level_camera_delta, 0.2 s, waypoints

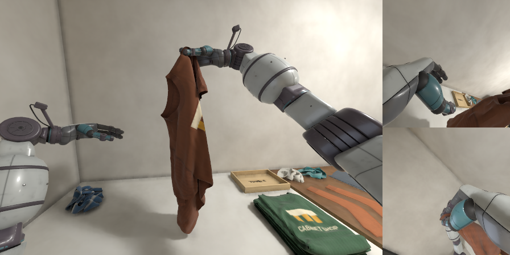R -23 -205 521, -68 18 -71, -73 -1 69, 0, tips 21 46 153, 31 61 155, 5 59 153. L -327 111 549, 96 26 13, 14 0 -99, 75, tips 21 -10 153, 30 -105 154, 6 -105 154. Base. Head -8 8. Camera 564, 0 14 99, 100 0 0

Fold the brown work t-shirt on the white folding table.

R503498491500491500500t506536484i496476488m502490494 L500499500500500500499t500500500i500501500 B500500500 E500500
